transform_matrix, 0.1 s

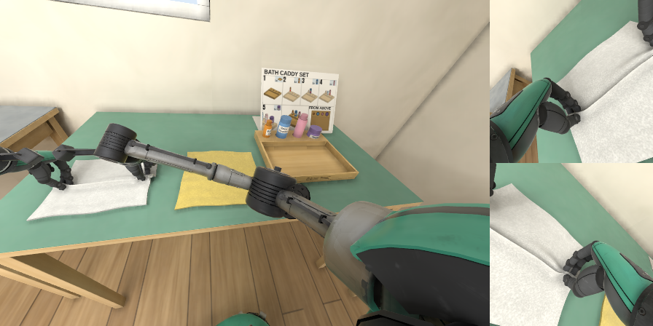R 624 13 19, 1 1 -100, 97 -23 0, 3, tips 17 39 122, 25 57 125, 6 57 124, -10 43 56, -22 42 51. L 683 210 19, 0 0 -100, -92 39 0, 1, tips 16 -34 124, 25 -50 125, 7 -50 124, -10 -41 59, -21 -41 53. Base. Head -31 31. Camera 169 -46 425, 61 -44 -66, -50 -86 11
right matrix: 0.229 0.973 0.007 0.624 0.973 -0.229 0.010 0.013 0.011 0.004 -1.000 0.019; gripper: 0.003; thumb: 0.017 0.039 0.122; index: 0.025 0.057 0.125; middle: 0.006 0.057 0.124; ring: -0.010 0.043 0.056; little: -0.022 0.042 0.051
left matrix: -0.391 -0.921 0.004 0.683 -0.921 0.391 -0.001 0.210 0.000 -0.004 -1.000 0.019; gripper: 0.001; thumb: 0.016 -0.034 0.124; index: 0.025 -0.050 0.125; middle: 0.007 -0.050 0.124; ring: -0.010 -0.041 0.059; little: -0.021 -0.041 0.053
base: 0.000 0.000 0.000
head: -0.536 0.538

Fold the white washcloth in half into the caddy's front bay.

right matrix: 0.228 0.974 0.000 0.624 0.974 -0.228 0.005 0.013 0.005 -0.002 -1.000 0.028; gripper: 0.000; thumb: 0.017 0.054 0.117; index: 0.021 0.043 0.121; middle: 0.006 0.048 0.120; ring: -0.011 0.042 0.056; little: -0.021 0.042 0.051
left matrix: -0.391 -0.920 0.003 0.684 -0.920 0.391 -0.001 0.211 0.000 -0.004 -1.000 0.031; gripper: 0.000; thumb: 0.018 -0.058 0.115; index: 0.021 -0.040 0.121; middle: 0.005 -0.042 0.120; ring: -0.010 -0.041 0.056; little: -0.021 -0.042 0.051
